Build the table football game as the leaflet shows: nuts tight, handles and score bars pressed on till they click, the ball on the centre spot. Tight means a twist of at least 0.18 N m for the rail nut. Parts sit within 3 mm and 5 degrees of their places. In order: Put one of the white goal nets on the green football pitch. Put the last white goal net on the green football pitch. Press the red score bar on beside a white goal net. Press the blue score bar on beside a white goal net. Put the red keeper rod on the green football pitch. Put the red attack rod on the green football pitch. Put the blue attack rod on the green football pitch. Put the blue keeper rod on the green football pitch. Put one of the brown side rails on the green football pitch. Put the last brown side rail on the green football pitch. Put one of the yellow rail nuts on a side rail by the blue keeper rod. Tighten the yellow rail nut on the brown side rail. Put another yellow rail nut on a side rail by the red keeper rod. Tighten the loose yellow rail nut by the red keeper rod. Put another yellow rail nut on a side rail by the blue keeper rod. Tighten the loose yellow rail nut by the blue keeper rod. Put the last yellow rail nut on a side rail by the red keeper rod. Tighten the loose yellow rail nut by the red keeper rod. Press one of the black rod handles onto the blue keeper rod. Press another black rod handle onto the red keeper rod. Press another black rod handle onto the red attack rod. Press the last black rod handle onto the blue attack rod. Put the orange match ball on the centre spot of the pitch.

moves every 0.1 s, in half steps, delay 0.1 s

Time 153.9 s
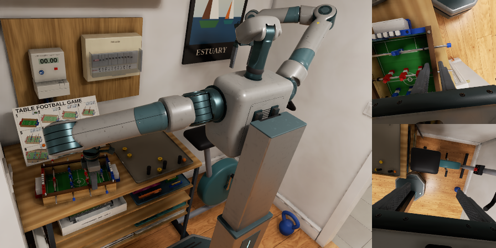C533 R599636632500600500582500557128e675551597 L427753488501600501542500409025e428634420

hold
hold
hold
hold
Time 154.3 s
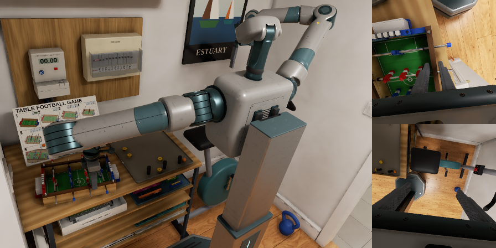C533 R599636632500600500582500557128e675551597 L427753488501600501542500409025e428634420

hold
hold
hold
hold
